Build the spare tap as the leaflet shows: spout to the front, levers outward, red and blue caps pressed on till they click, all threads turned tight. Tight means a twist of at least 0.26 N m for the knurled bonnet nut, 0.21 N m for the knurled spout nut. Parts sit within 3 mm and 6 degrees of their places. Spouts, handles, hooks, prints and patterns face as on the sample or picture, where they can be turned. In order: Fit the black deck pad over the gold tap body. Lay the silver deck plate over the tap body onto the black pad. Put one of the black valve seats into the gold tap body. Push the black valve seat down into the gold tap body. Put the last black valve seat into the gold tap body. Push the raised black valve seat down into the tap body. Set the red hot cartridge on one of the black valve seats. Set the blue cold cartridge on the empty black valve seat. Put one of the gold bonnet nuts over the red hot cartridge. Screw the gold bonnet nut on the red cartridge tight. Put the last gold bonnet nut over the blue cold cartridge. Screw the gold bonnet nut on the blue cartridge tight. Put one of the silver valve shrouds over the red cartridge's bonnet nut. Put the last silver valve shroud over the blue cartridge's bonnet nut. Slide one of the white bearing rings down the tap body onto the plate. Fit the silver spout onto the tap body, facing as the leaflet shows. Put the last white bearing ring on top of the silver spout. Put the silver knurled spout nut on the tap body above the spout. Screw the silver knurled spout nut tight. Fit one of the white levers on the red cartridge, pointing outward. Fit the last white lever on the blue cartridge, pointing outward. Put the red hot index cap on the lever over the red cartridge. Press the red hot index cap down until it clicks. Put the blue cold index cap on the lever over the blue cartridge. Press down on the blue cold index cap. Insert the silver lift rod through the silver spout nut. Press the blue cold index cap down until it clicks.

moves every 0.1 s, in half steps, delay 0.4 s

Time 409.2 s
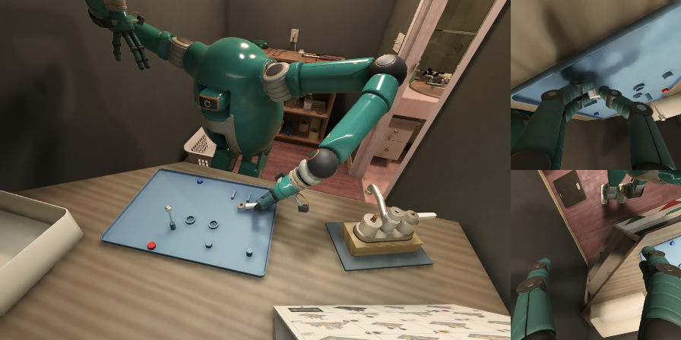C538 R397562468501600499583498444126t500425646i512574647m488574647e355535522 L515632367442581513444473422004t500512646i512492645m488490647e592543405

Lt500496499i500501500
hold
Lt500495498
Lm500506497
Li500502499
Lt500497499m500505498
Lt500499500i500501500m500502500
Lt500501500i500499500m500499500
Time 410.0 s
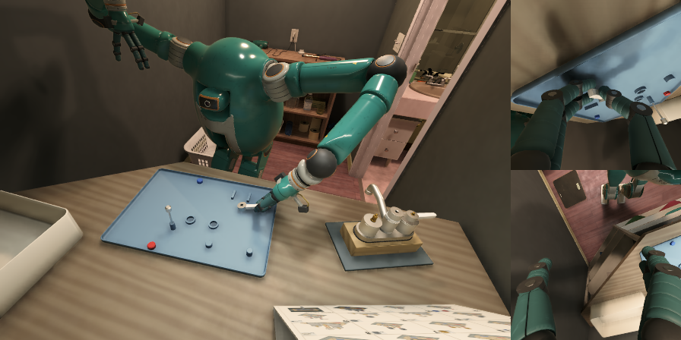C538 R397563468501600499583498444126t500425646i512574647m488574647e355535522 L516633367444582512444474422004t500512646i512492646m488490647e592543405

Lt500502500i500497500m500498500
Lt500504500i500496500m500497500
Lt500505500i500495500m500496500
Lt500511500i500488501m500488500
Lt500511499i500486500m500487499
